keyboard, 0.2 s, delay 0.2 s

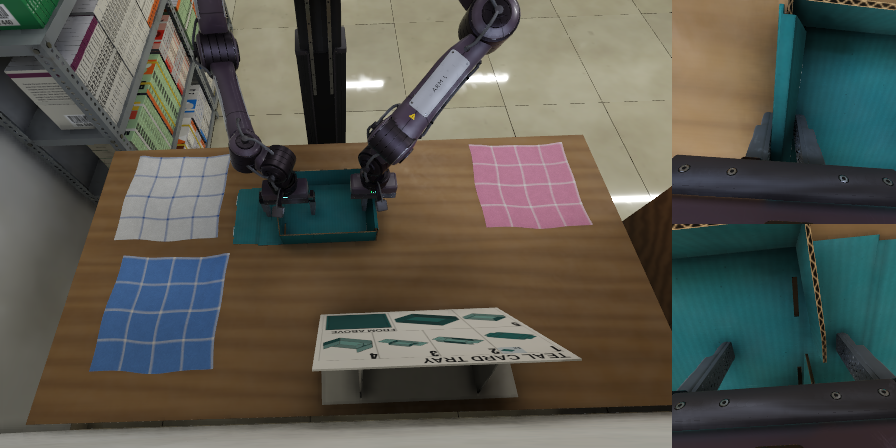R -142 856 496, 0 100 0, -100 0 -4, 110. L 73 847 504, -2 100 0, -100 -2 -3, 21. Base. Camera 871, -2 88 47, 100 2 0

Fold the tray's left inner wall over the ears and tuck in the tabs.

L> x7
